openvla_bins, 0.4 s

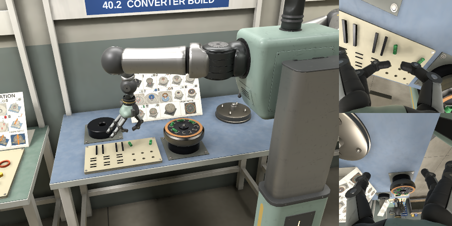R 384 -65 1493, -31 88 35, 22 43 -88, 119, tips 0 -69 145, 23 103 129, 0 67 147, -23 103 129. L -191 88 1446, -3 91 42, 88 -18 45, 20, tips 0 20 129, 23 -103 129, 0 -18 131, -23 -100 131. Base. Camera 827, -2 -88 -47

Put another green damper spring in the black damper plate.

128 128 128 128 128 128 240 128 128 128 128 128 128 128 128 128 128 128 128 126 144 137 127 132 130 40 128 128 128 128 128 128 128 128 128 128 128 128 128 128 128
